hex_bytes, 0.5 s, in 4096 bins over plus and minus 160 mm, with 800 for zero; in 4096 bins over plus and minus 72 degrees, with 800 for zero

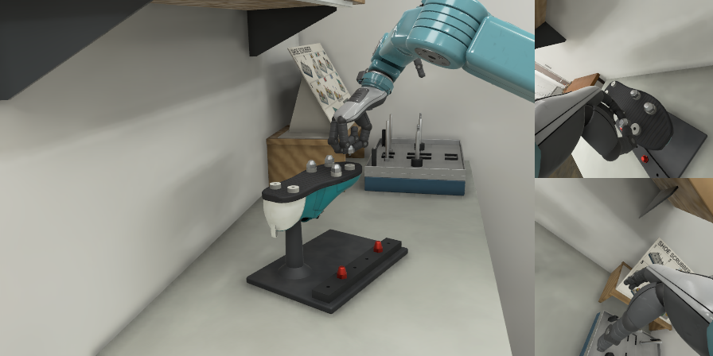R 335 117 1321, 0 100 0, -88 0 48, 96, tips 15 -12 123, 21 106 124, 4 106 125. L 159 249 1002, 0 100 0, 81 0 58, 6, tips 18 -32 106, 18 -61 108, 7 -45 66. Base. Camera 470, -1 28 96, 100 5 0

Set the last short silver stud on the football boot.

8008008008008008000008008008008008008008008008008018018F8800800800FFF800800800800800800800800800800800800
